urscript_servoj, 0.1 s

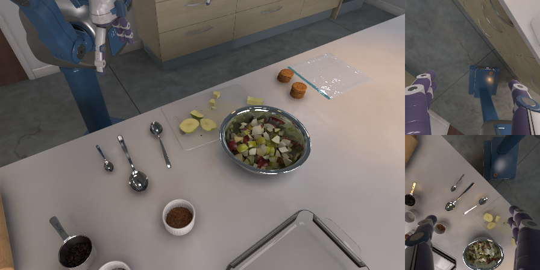R joints 172 27 59 -29 -112 -105, 436 -457 360, -5 0 -100, -1 100 0, 126, tips 0 -75 146, 12 74 147, -12 74 147. L joints 161 0 73 0 -88 90, 548 225 263, 0 0 -100, 0 -100 0, 126, tips 0 75 145, 12 -74 147, -12 -74 147. Torso joints 648. Camera 793 -1002 736, -14 65 -75, 97 23 1
servoj([2.9974, 0.4687, 1.0228, -0.5032, -1.9464, -1.8335]) # right
rq_move(0) # right
set_thumb([0.000, -0.075, 0.146]) # right
set_index([0.012, 0.074, 0.147]) # right
set_middle([-0.012, 0.074, 0.147]) # right
servoj([2.8120, -0.0005, 1.2669, 0.0004, -1.5289, 1.5709]) # left
rq_move(0) # left
set_thumb([0.000, 0.075, 0.145]) # left
set_index([0.012, -0.074, 0.147]) # left
set_middle([-0.012, -0.074, 0.147]) # left
set_torso([0.648])

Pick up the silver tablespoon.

servoj([2.9899, 0.4706, 1.0436, -0.5068, -1.9184, -1.7917]) # right
rq_move(25) # right
set_thumb([0.000, -0.063, 0.146]) # right
set_index([0.012, 0.062, 0.147]) # right
set_middle([-0.012, 0.062, 0.147]) # right
servoj([2.8097, -0.0009, 1.2633, 0.0008, -1.5308, 1.5710]) # left
